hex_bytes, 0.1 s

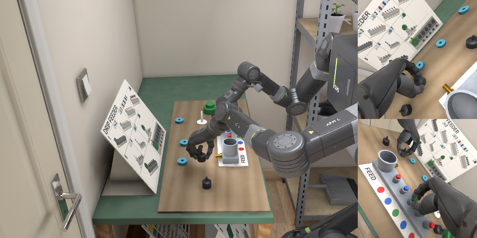R 150 757 1309, 0 100 0, -93 0 -38, 9, tips 15 33 124, 24 56 125, 6 58 125, -10 43 56, -22 42 50. L 32 779 1115, 0 100 1, 94 0 -33, 24, tips 15 -26 124, 24 -66 125, 6 -65 125, -10 -40 64, -21 -40 57. Base. Camera 843, -3 49 87, 100 7 0

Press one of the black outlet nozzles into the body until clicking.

7FF8017E8800800800D868007DB8017FF82D8018008278018008008008008008008B5862761808801831E778028138057FC7F27F980C7EE8008008007F0800800800800800800
